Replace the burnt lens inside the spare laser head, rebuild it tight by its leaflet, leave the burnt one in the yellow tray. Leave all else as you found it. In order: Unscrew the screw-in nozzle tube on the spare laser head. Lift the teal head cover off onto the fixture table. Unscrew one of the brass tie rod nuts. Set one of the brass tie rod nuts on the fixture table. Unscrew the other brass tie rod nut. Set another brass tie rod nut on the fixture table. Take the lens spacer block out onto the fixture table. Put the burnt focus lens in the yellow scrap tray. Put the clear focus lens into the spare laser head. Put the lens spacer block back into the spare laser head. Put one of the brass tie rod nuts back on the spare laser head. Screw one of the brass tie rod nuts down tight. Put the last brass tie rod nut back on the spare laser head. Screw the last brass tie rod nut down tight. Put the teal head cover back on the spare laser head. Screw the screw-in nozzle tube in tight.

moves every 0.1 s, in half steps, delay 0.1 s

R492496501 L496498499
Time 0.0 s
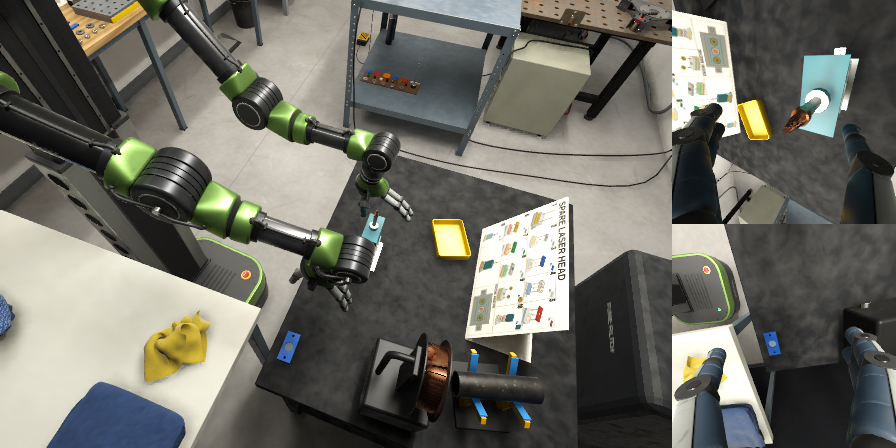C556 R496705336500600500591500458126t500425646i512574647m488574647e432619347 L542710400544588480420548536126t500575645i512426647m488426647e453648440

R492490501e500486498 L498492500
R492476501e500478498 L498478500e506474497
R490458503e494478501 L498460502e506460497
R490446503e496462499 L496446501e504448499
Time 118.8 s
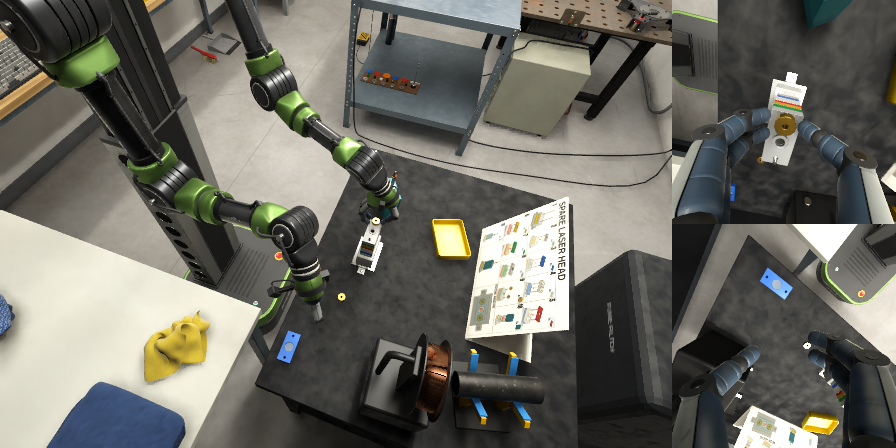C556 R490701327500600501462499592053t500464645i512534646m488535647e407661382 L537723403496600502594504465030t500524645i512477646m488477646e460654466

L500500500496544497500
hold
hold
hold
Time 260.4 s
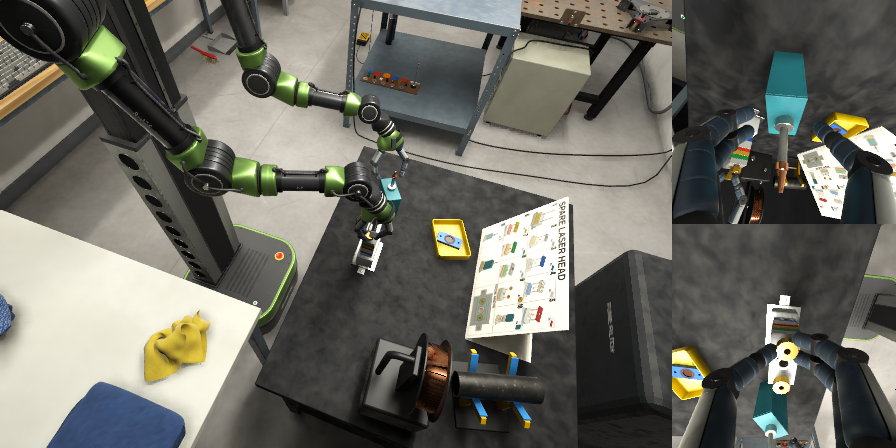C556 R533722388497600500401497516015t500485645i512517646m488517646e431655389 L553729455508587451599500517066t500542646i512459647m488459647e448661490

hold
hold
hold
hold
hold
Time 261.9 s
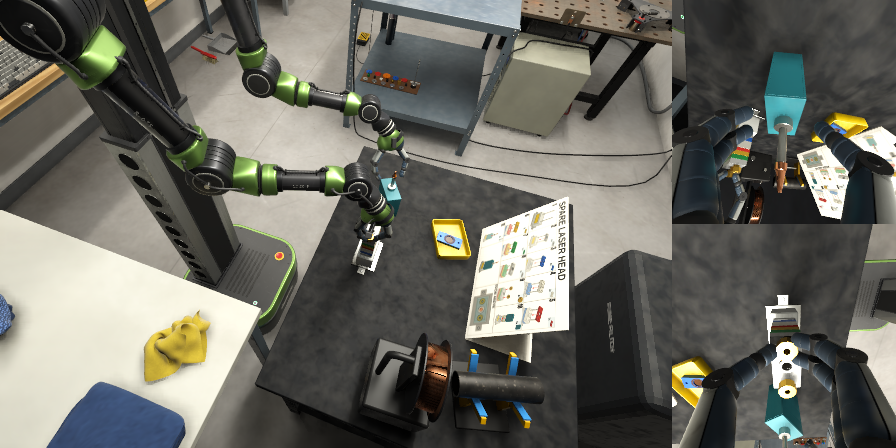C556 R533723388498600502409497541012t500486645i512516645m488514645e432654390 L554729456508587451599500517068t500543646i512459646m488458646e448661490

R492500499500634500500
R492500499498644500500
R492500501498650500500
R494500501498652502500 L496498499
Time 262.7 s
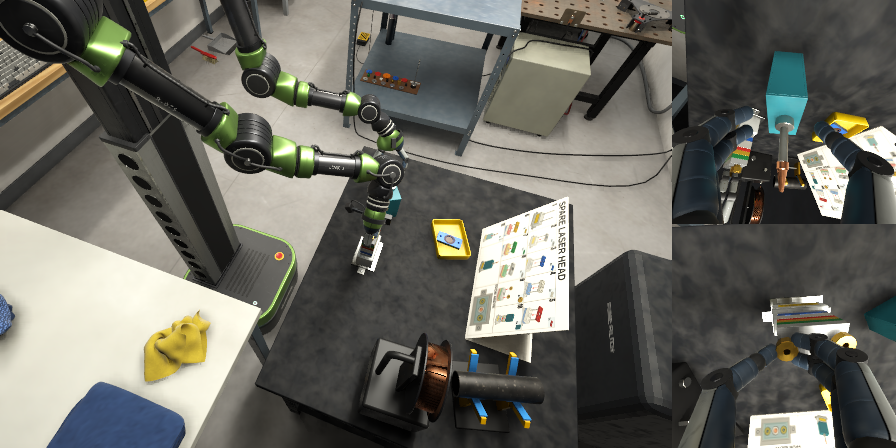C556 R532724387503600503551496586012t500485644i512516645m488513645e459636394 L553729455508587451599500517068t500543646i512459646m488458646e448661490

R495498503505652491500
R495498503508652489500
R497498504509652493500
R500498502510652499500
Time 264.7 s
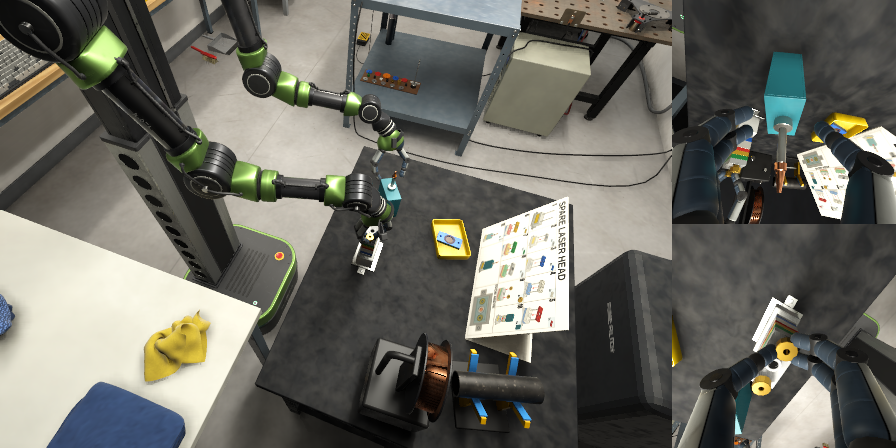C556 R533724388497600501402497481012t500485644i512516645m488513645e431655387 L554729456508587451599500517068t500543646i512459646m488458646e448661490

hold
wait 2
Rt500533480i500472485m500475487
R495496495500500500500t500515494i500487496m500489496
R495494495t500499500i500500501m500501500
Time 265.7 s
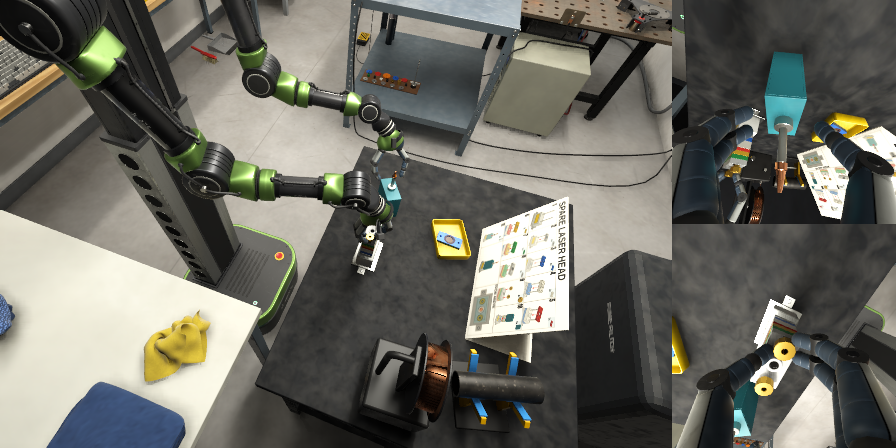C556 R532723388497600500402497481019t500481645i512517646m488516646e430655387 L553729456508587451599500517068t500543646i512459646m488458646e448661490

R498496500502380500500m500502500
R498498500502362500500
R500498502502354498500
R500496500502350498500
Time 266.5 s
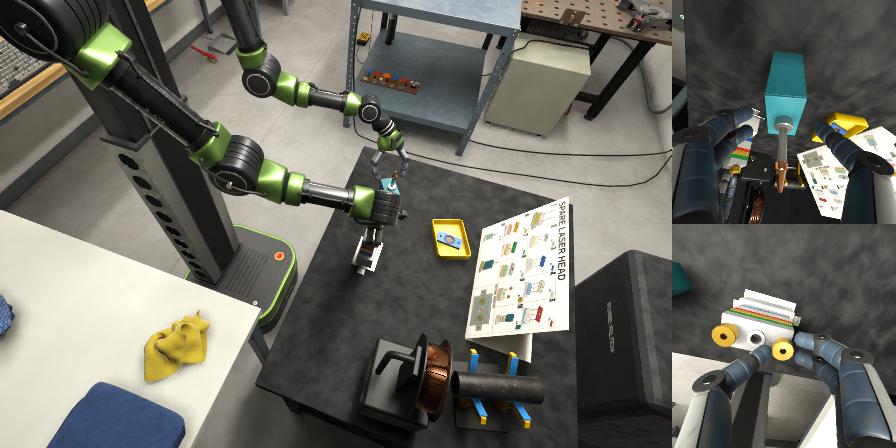C556 R532722387501600497523497403024t500478644i512520646m488519645e455639382 L553729456508587451599500517068t500543646i512459646m488458646e448661490

R492494499497350494500
R492494499493350491500t500502499
R492496499491350489500
R494496499491348495500
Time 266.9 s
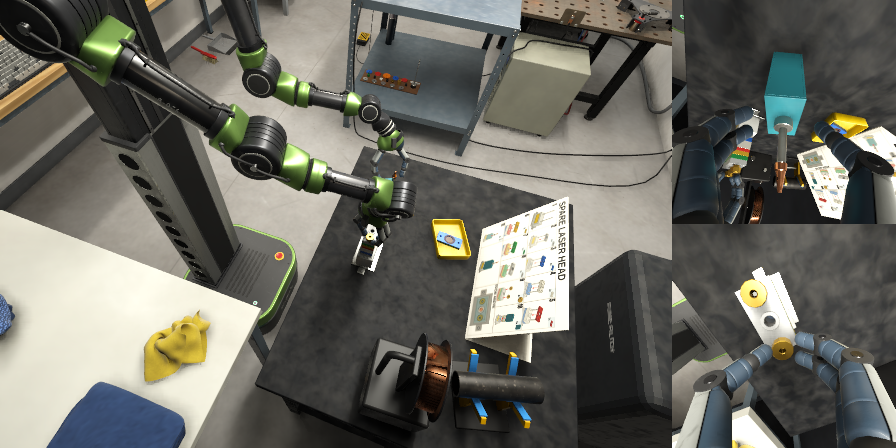C556 R532722388508600499589492455024t500479644i512520646m488519645e463632386 L554729456508587451599500517068t500543646i512459646m488458646e448661490

R496496497490348501500t500502499
R498496498489348507500
R498498498490350511500
R500498498492350511500
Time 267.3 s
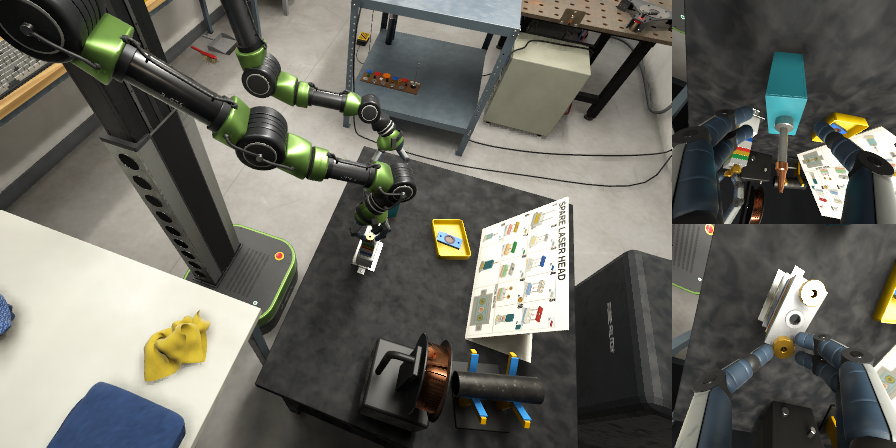C556 R532722387509600502595491531023t500480644i512520646m488519645e464631390 L553729456508587451599500517068t500543646i512459646m488458646e448661490

R500498498493350509500t500501500
R498498498495348503500
R498496498496348499500
R496496497498348498500
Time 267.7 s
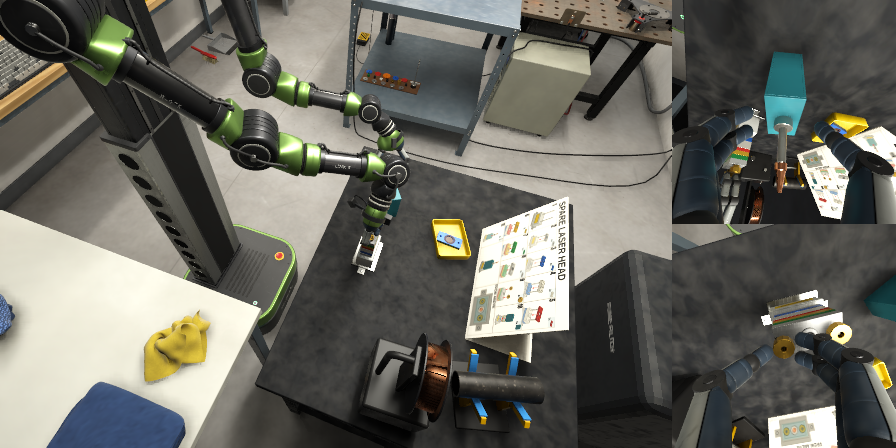C556 R532722387500600504527496596022t500480644i512520646m488519645e452642395 L554729456508587451599500517068t500543646i512459646m488458646e448661490

R498498498498348498500t500501501
R498500498499348496500
R500500500501350496500
R500500500501364494500
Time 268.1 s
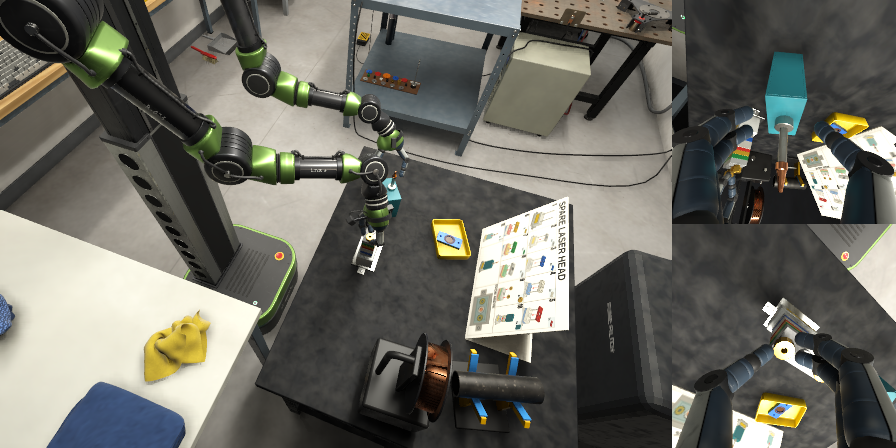C556 R532722387497600503442496581023t500480645i512520646m488519645e437652392 L553729456508587451599500517068t500543646i512459646m488458646e448661490

R502500500501382494500
R502502498501408494500t500501499
R500502500501432496500
R500500500501460496500
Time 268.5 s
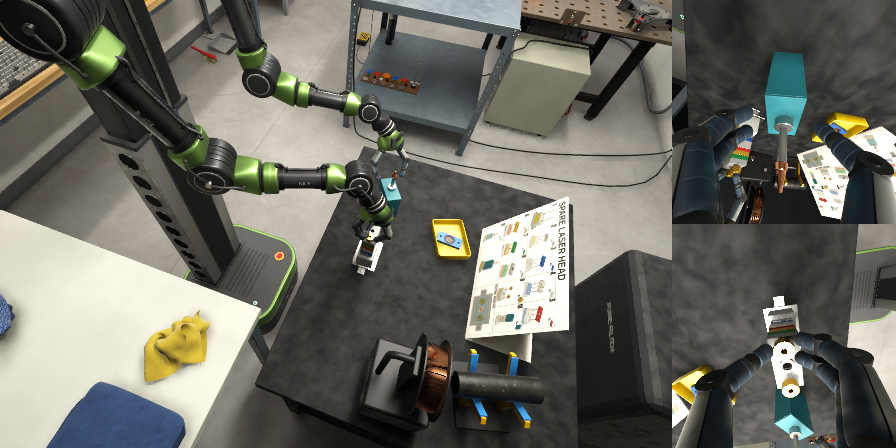C556 R532723387497600501404497528022t500480645i512520646m488519645e431654390 L553729456508587451599500517068t500543646i512459646m488458646e448661490

R498500500t500499500
R498498500500494498500
Rm500501500
Rt500498501i500501501m500503501
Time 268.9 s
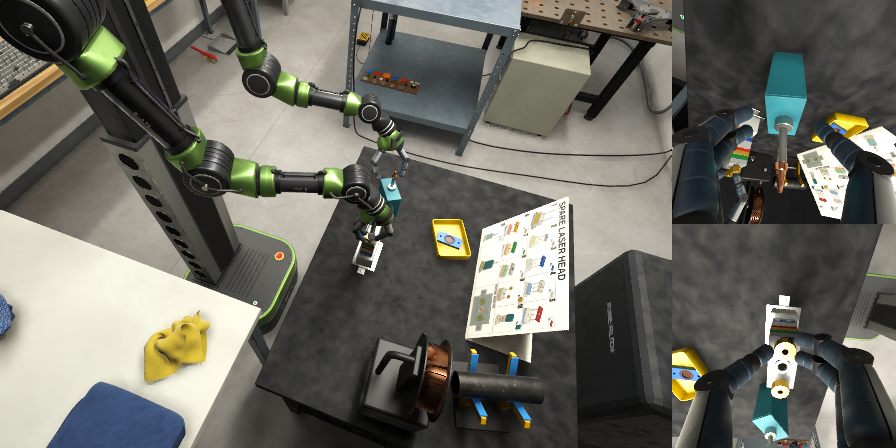C556 R532723387498600501401498516022t500480644i512520646m488519645e430655389 L553729456508587451599500517068t500543646i512459646m488458646e448661490

Rt500497501i500502501m500503501
Rt500503501i500497501m500497501
Ri500496500
Ri500495500
Rt500503499i500497499m500497499
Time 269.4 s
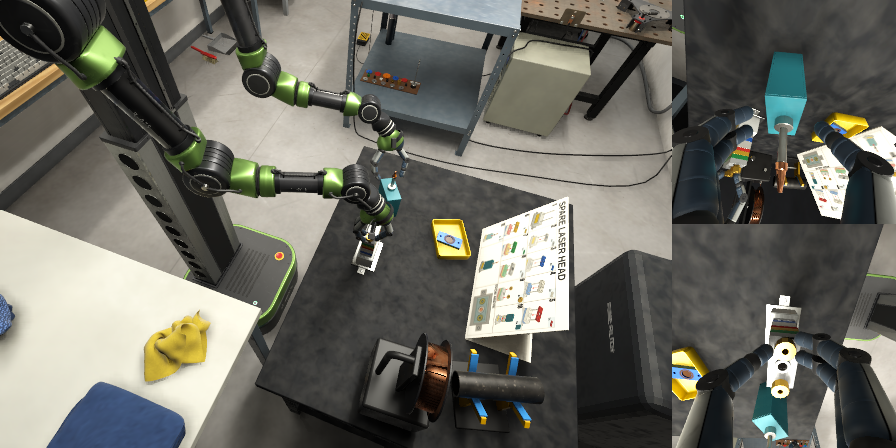C556 R532723387498600501401498516021t500481645i512519647m488519647e430655389 L553729456508587451599500517068t500543646i512459646m488458646e448661490

Rt500513494i500490496m500490496
Rt500522489i500483493m500483493
R498500500500512500500t500523489i500482493m500482493
R496500499500538502500t500524488i500482492m500481492
R494500501502570502500i500482492
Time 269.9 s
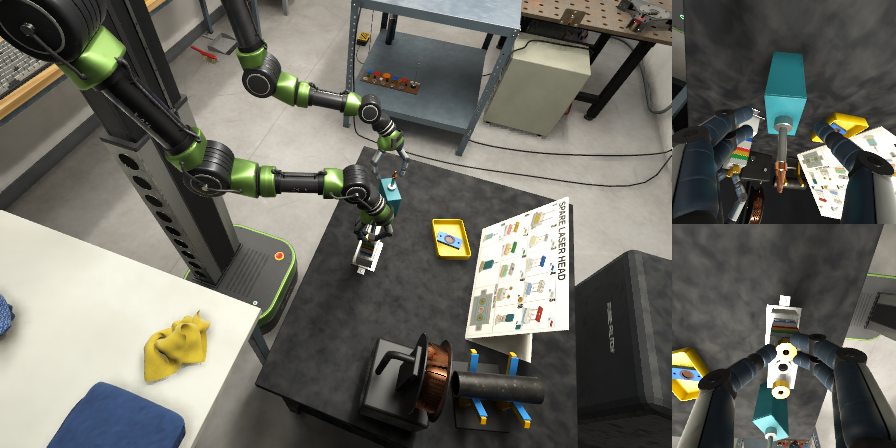C556 R533723387498600501402498517014t500484644i512515645m488516646e430655389 L554729456508587451599500517068t500543646i512459646m488458646e448661490

R494500501502600502500
R496500501500622500500i500483493
R496500501498638500500
R496500501498648500500
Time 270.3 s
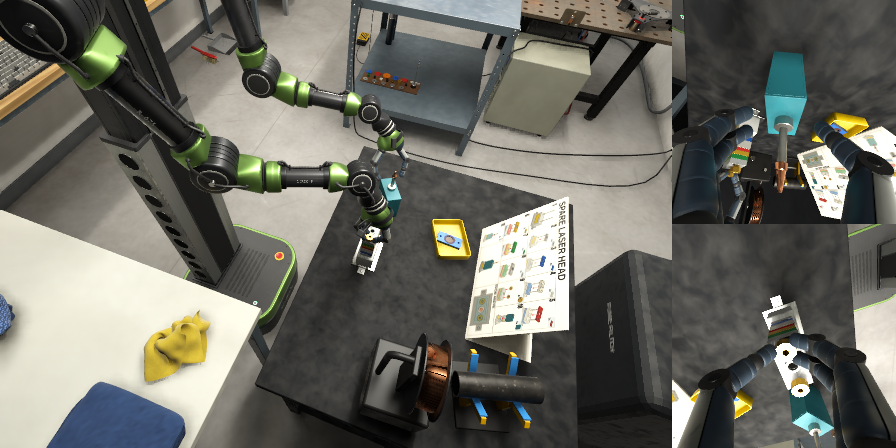C556 R532723387497600503428496570014t500484644i512514645m488515646e437652392 L554729455508587451599500517068t500543646i512459646m488458646e448661490

R496500501498652500500
R498500502498652502500
R498500502498652502500
R498500502500652500500
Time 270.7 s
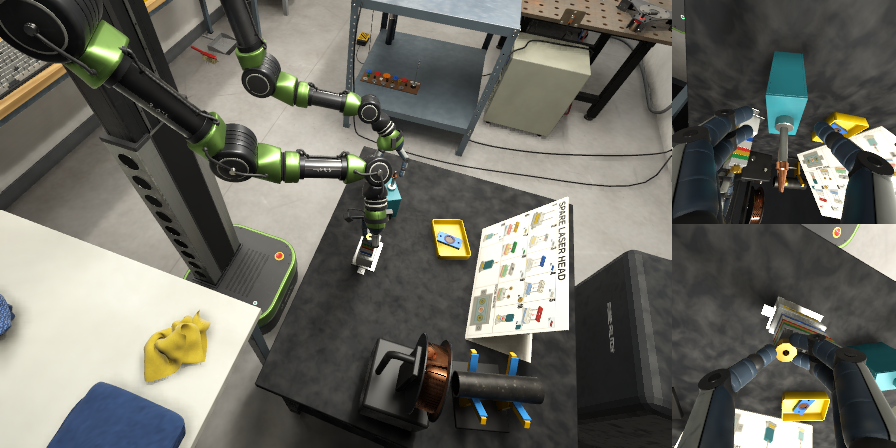C556 R532723387501600504508496600013t500484644i512514645m488515645e452642394 L553729455508587451599500517068t500543646i512459646m488458646e448661490

R498498502501652496500
R498498502503652492500
R498498502505652491500
R498498500510652489500
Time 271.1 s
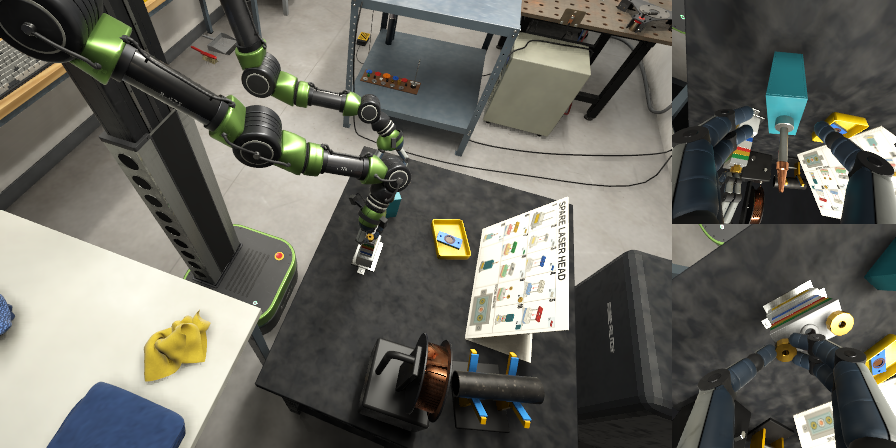C556 R532723388507600502582493557013t500484644i512514645m488515645e463631392 L553729456508587451599500517068t500543646i512459646m488458646e448661490

R500498500511652495500
R500498500510650501500
R502498498509652507500
R502500498509652511500
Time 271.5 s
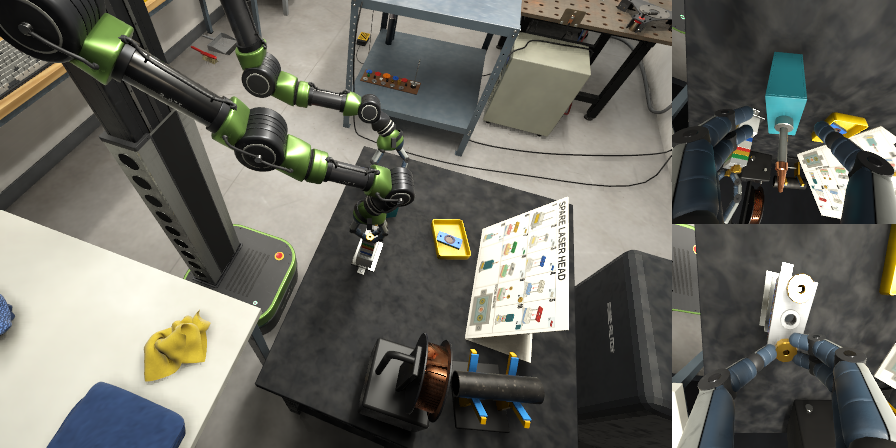C556 R531723388510599498598489484013t500484644i512514645m488515646e464630388 L553729456508587451599500517068t500543646i512459646m488458646e448661490

R503500496509652509500
R503500496507652507500
R501500496504652503500
R499500496502652500500
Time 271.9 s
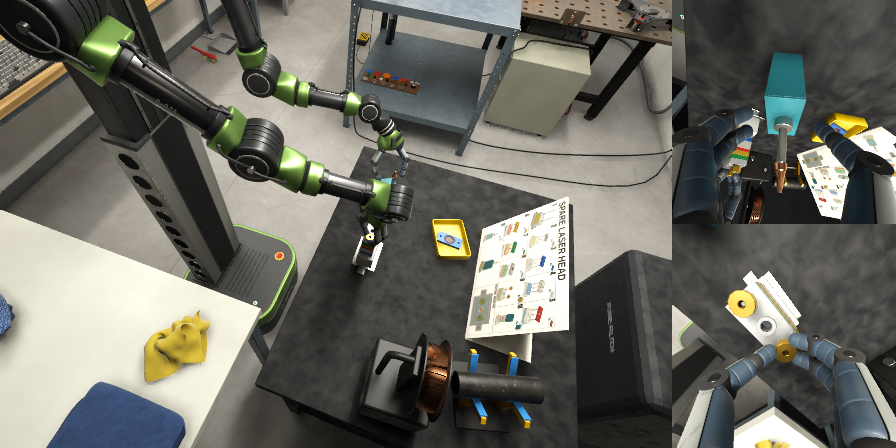C556 R532723388502600496551495414013t500484644i512513645m488515646e460635383 L554729456508587451599500517068t500543646i512459646m488458646e448661490

R497500495502652498500
R497500495503654496500
R497500495501654496500
R494500497501648496500
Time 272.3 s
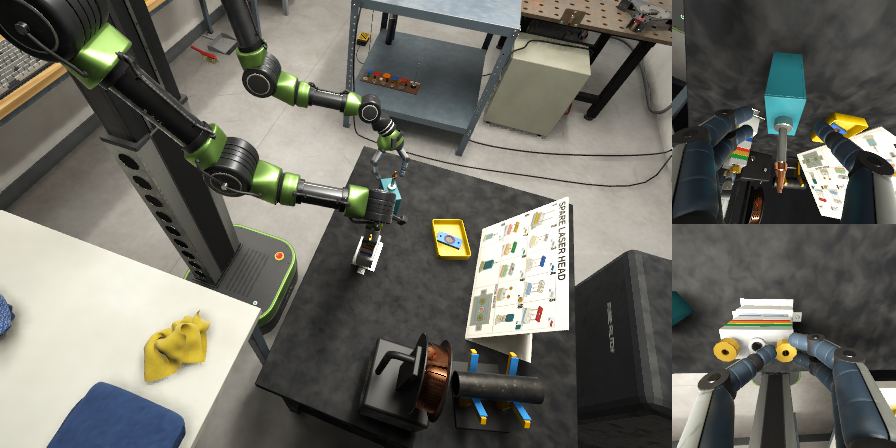C556 R533723388497600496455495411013t500484644i512513645m488515646e440650384 L554729456508587451599500517068t500543646i512459646m488458646e448661490

R494500497501632496500t500523489i500485493
R494500497501610496500
R496500499501584496500
R496500499501560496500
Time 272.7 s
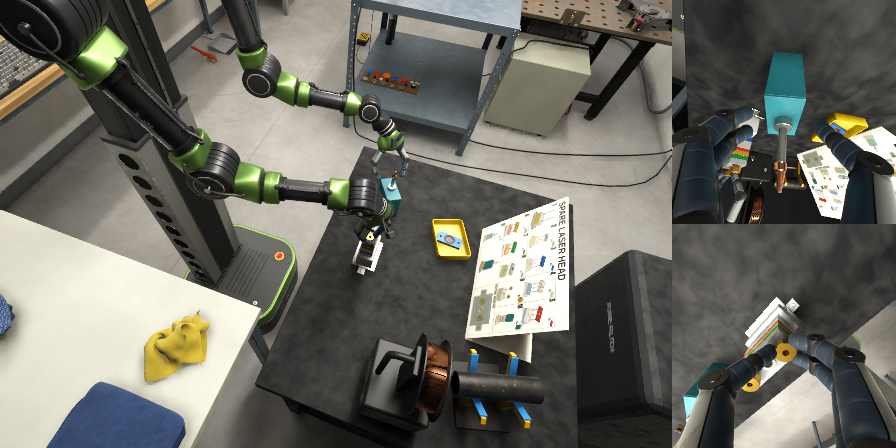C556 R533723387496600499406496465013t500484644i512513645m488515646e432654387 L554729456508587451599500517068t500543646i512459646m488458646e448661490

R496500499500534498500
hold
hold
hold
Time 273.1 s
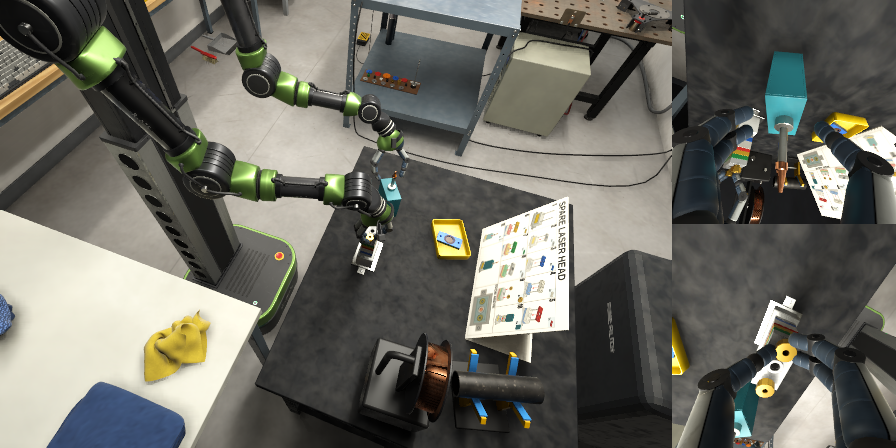C556 R533723387497600500401497484013t500484644i512514645m488515646e431654387 L553729456508587451599500517068t500543646i512459646m488458646e448661490

R494498501t500520491i500486494m500482492
R494496501t500509496i500493497m500492497
R494494501t500499500i500501500m500501500
R496492501500496500500t500499500i500502500m500502500
R496492501500474500500t500498500i500503500m500503500
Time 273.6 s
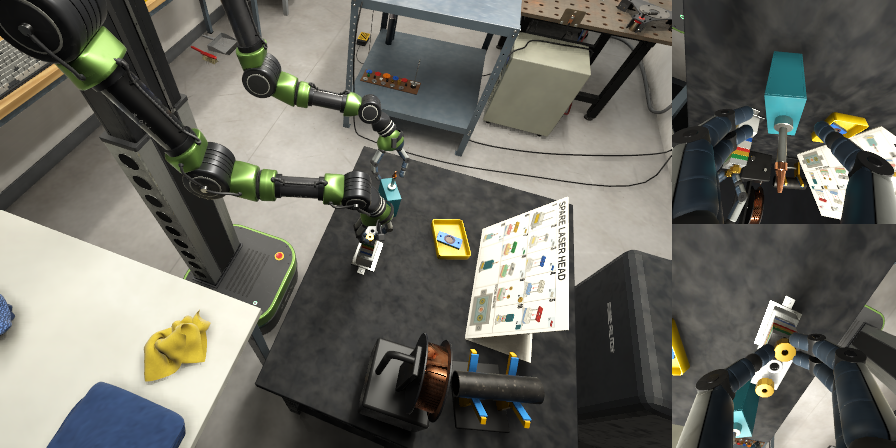C556 R532723387497600500401497484018t500481644i512515646m488517646e431655388 L554729455508587451599500517068t500543646i512459646m488458646e448661490

R498492500500444500500t500498500i500503500m500504500
R498494500500408500500m500503500
R498498500500382500500t500500499
R498498500502364500500
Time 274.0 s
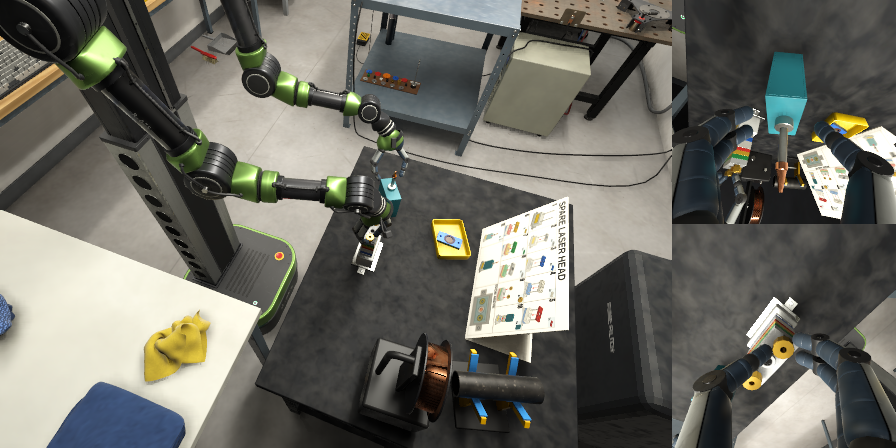C556 R532722388496600498413496451023t500479644i512518646m488520646e432654386 L553729456508587451599500517068t500543646i512459646m488458646e448661490

R500498500502354498500
R500496500504350499500
R498496500502348500500t500501500
R498496500502348500500
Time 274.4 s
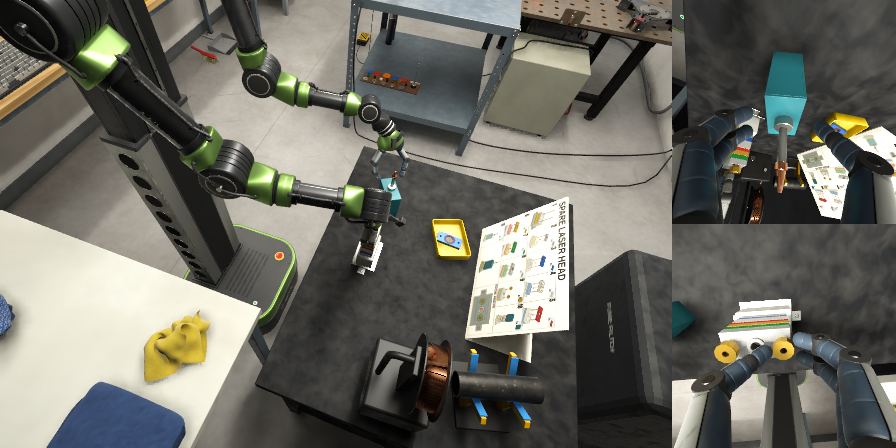C556 R532723387500600496490496401023t500479644i512518646m488520646e447646382 L554729456508587451599500517068t500543646i512459646m488458646e448661490

R496496499502348500500
R494496501500350498500t500501500
R492494501497350494500
R492494501493350491500
